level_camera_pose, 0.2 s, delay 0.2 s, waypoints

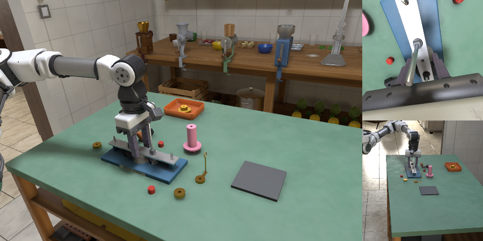R -135 408 608, 0 100 1, -51 1 -86, 42. Base. Camera 458, -3 47 88, 100 6 0
R466602402500600501449501414042 B500500500

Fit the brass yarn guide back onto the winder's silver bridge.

R473593398500600500475500403042
